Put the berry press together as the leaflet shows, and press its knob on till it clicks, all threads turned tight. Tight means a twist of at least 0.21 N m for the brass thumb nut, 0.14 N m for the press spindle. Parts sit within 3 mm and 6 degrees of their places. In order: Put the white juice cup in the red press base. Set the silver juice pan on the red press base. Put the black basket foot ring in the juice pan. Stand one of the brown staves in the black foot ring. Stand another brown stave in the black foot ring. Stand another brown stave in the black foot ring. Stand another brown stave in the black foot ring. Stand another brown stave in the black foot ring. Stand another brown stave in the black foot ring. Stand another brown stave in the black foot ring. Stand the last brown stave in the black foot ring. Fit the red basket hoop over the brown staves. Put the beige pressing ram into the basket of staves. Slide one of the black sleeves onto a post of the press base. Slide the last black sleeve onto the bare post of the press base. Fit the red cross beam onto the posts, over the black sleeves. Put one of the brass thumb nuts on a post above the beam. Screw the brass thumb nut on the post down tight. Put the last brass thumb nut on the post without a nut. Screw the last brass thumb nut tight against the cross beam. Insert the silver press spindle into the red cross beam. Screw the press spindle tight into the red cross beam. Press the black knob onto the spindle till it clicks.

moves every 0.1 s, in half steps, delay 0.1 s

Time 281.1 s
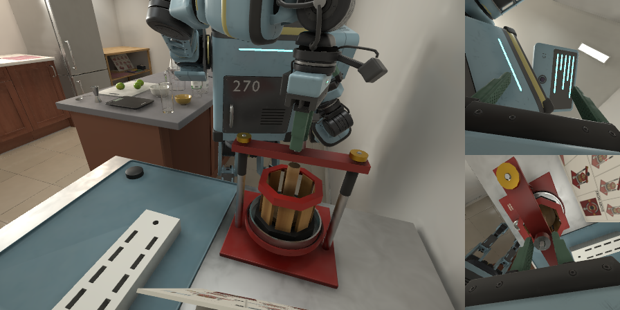C530 R534550345500600500452500412035e472496389 L557522431442420516563444447110e606605488

R500500500500392500500
R502498501500394500500
R500500500500394500500e499510497
R500500500500392500500
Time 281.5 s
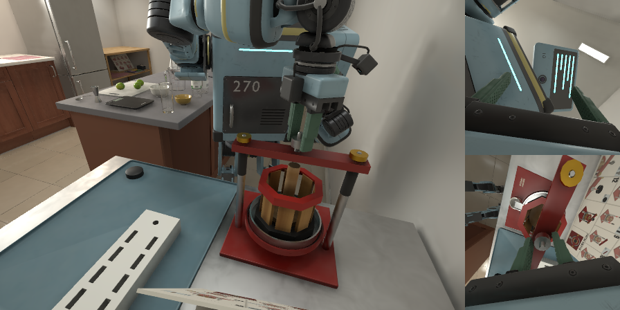C530 R535551345500600501540501408035e471499388 L557522431442420516563444447110e606605488

R500500500500392500500
R498502499500394500500e499508497
R498500499499394502500
R500498500500392500500
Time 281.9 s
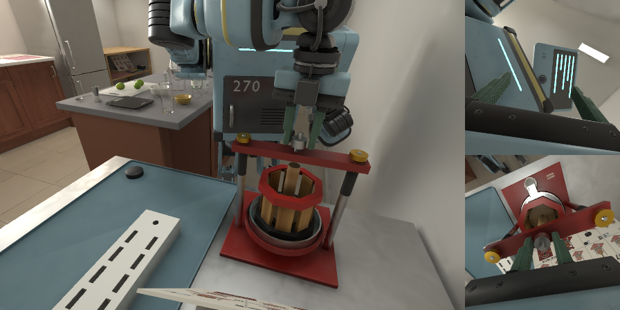C530 R535551345500600501594500467035e471501387 L557522431442420516563444447110e606605488

R502502501500392500500e499508497
R500500500500394500500
R500498500500396500500
R500500500500430500500e498502499
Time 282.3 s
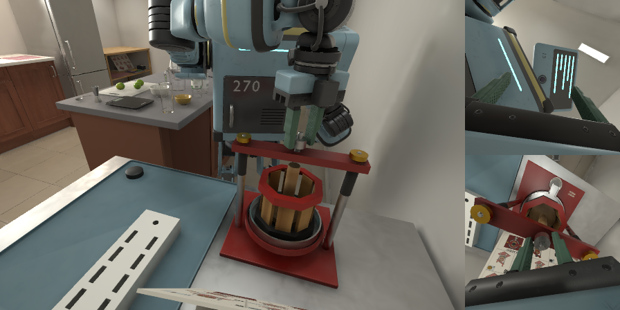C530 R535550345500600501589500546035e471503387 L557522431442420516563444447110e606605488

R500502500500472500500
R500500500
hold
R500500500500504500480
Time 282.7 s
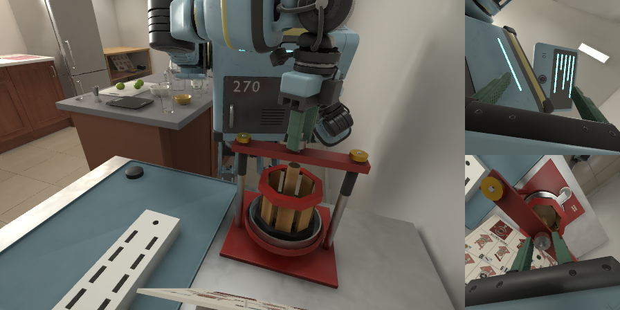C530 R535551345500600501570500571035e471503387 L557522431442420516563444447110e606605488

R500500500500536500500
R500500500500580500500
R500500500500602500500e501490503
R500500500500606500500
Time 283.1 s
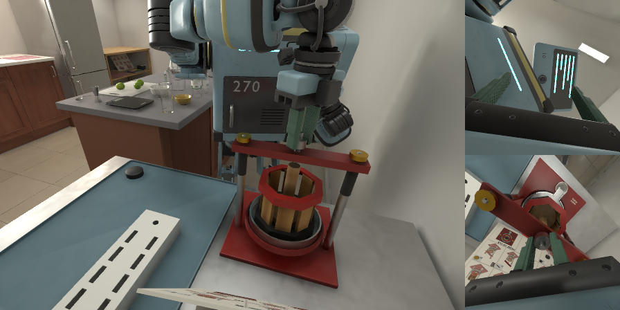C530 R534551345500600501588500548027e471503387 L557522431442420516563444447110e606605488

R500500500500608500500
R502500501500608500500e501490503
R502500501498608499500
R502500501500608500500e501488506
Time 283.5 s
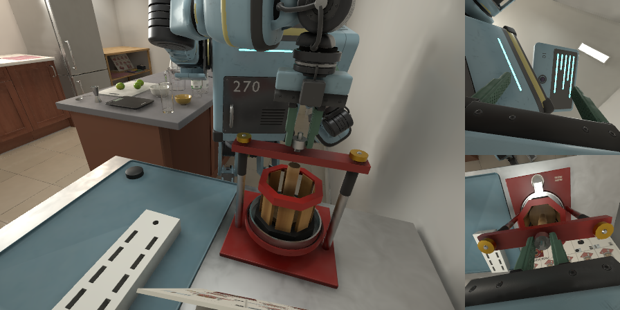C530 R534551345500600501595501469027e471501387 L557522431442420516563444447110e606605488

R502500501500608500500
R502500501498606499500
R502500501500606500500e502488504
R502500501500608500500
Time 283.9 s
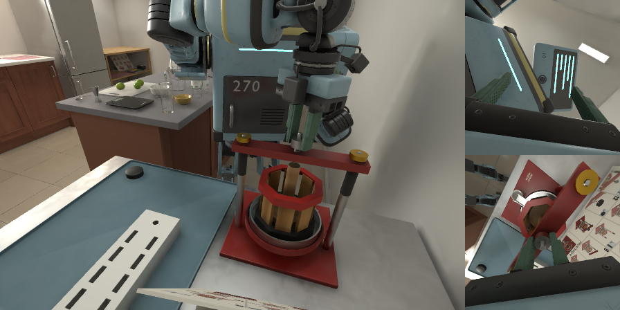C530 R534551345500600501542501409027e471499388 L557522431442420516563444447110e606605488

R502500501498608499500
R502500501500606500500e504486505
R502500501500606500500
R501500498498608499500e504484505
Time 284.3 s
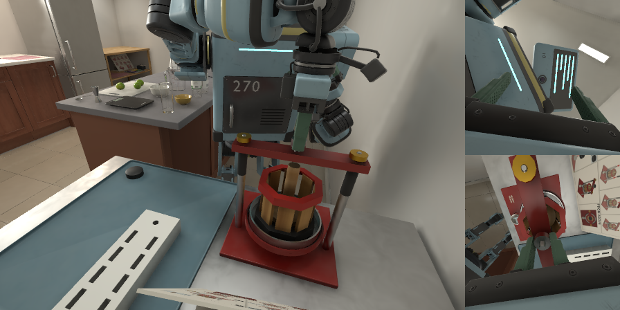C530 R534551345500600501463501407027e472496389 L557522431442420516563444447110e606605488

R501500498500608500500
R501500498500608500500
R501500498498608499500e503482507
R501500498500606500500
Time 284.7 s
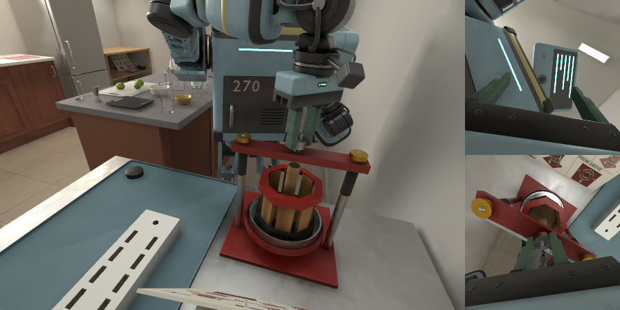C530 R534551345500600501407500464027e472494390 L557522431442420516563444447110e606605488

R501500498500606500500
R501500498500608500500e506482509
R501500498500608500500
R500500500500608500500
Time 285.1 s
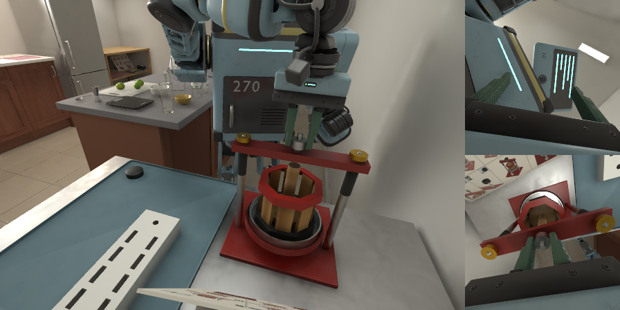C530 R534551345500600501410500543027e474490392 L557522431442420516563444447110e606605488

R500500500500608500500e509480511
R500500500500608500500
R500500500500606500500
R500500500500600500510
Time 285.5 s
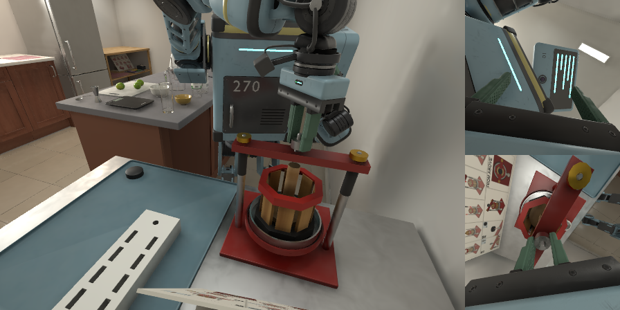C530 R534551345500600501470499595027e475486394 L557522431442420516563443447110e606605488

R500500500500534500508e507492505
R500500500500448500500
R500500500500404500500
R498502499500394500500e490516490
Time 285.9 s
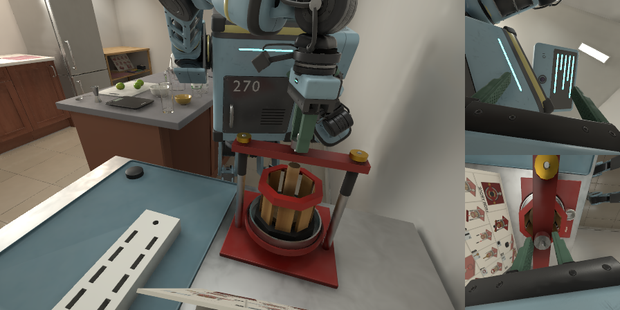C530 R535551345500600501501499600035e476486394 L557522431442420516563444447110e606605488

R500500500500392500500
R502500501500392500500
R500500500499392502500e493514493
R498500499500392500500
